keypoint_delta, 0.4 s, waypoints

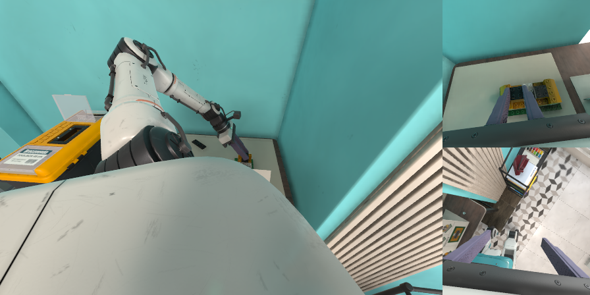R 303 187 -144, 0 100 0, 29 0 -96, 128. L 111 502 558, 59 80 -7, -11 0 -99, 30. Base. Head 73 40. Camera 606, 0 64 77, 100 0 0

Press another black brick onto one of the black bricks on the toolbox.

R501500503500500499500499499 L501499500496502485500502515 B500500500
